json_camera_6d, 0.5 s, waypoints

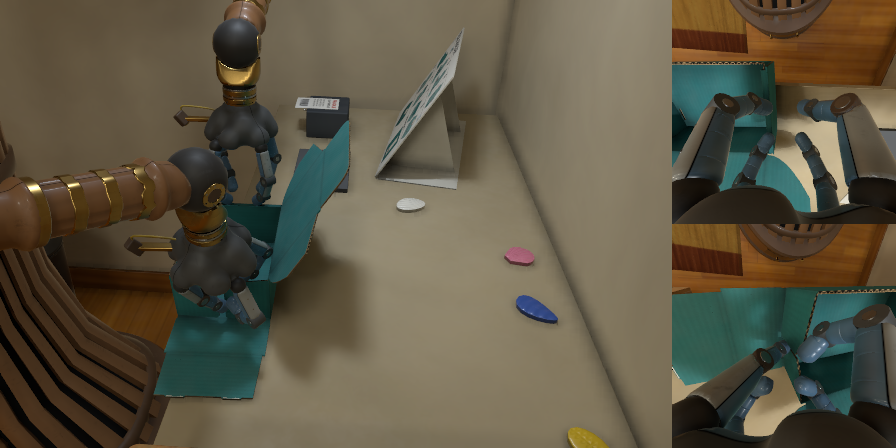R -182 127 1000, -2 65 76, 71 -52 46, 16, tips 0 0 179, 35 -1 134, -1 35 135, -34 0 133. L -176 -64 1201, -3 86 50, -69 -38 62, 56, tips 0 39 179, 37 2 177, -2 -36 177, -39 0 179. Base. Camera 689, 3 -85 -53
{"right": {"position": [-0.182, 0.127, 1.000], "rotation": [-0.700, -0.551, 0.454, 0.714, -0.525, 0.464], "gripper": 0.016, "thumb": [0.000, 0.000, 0.179], "index": [0.035, -0.001, 0.134], "middle": [-0.001, 0.035, 0.135], "ring": [-0.034, 0.000, 0.133]}, "left": {"position": [-0.176, -0.064, 1.201], "rotation": [-0.726, 0.327, -0.605, -0.687, -0.383, 0.618], "gripper": 0.056, "thumb": [0.000, 0.039, 0.179], "index": [0.037, 0.002, 0.177], "middle": [-0.002, -0.036, 0.177], "ring": [-0.039, 0.000, 0.179]}, "base": [0.000, 0.000, 0.000]}

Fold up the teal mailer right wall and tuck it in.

{"right": {"position": [-0.217, 0.118, 0.945], "rotation": [-0.793, -0.446, 0.416, 0.602, -0.676, 0.424], "gripper": 0.015, "thumb": [0.000, 0.000, 0.178], "index": [0.035, 0.000, 0.133], "middle": [0.000, 0.035, 0.133], "ring": [-0.034, 0.000, 0.132]}, "left": {"position": [-0.177, -0.054, 1.211], "rotation": [-0.725, 0.348, -0.594, -0.688, -0.404, 0.603], "gripper": 0.063, "thumb": [0.000, 0.040, 0.179], "index": [0.041, -0.004, 0.182], "middle": [0.005, -0.044, 0.182], "ring": [-0.039, 0.000, 0.179]}, "base": [0.000, 0.000, 0.000]}
